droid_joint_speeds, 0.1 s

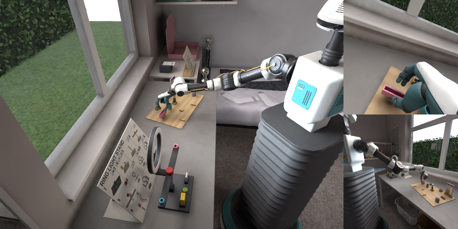R joints 15 50 58 40 -44 36, 450 -681 93, 21 16 -96, 62 -79 0, 32, tips 15 23 125, 23 70 125, 6 71 126, -10 40 66, -21 39 59. Torso joints 451. Base. Camera 866 454 1002, -31 -72 -63, -90 42 -4

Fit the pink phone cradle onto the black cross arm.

[0.13, -0.10, -0.25, 0.00, 0.12, -0.19, 0.66, 0.000, 0.000, 0.000, 0.000, 0.000, 0.000, 0.002, -0.018, 0.002, 0.000, 0.000, 0.000, 0.000, 0.000, 0.000, 0.000, 0.000, 0.000, 0.00]
